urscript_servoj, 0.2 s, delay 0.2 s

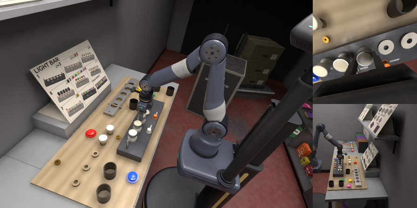R joints 4 27 105 0 48 -3, 430 -28 103, 0 -1 -100, -1 -100 1, 44. Torso joints 538. Base. Camera 266 674 795, 11 -77 -63, -95 -28 17
servoj([0.0729, 0.4680, 1.8257, -0.0070, 0.8448, -0.0599])
rq_move(154)
set_torso([0.538])
set_base([0.000, 0.000, 0.0000])

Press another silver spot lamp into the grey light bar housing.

servoj([0.0758, 0.4579, 1.8182, 0.0004, 0.8692, -0.0676])
rq_move(119)
set_base([0.000, 0.000, 0.0001])
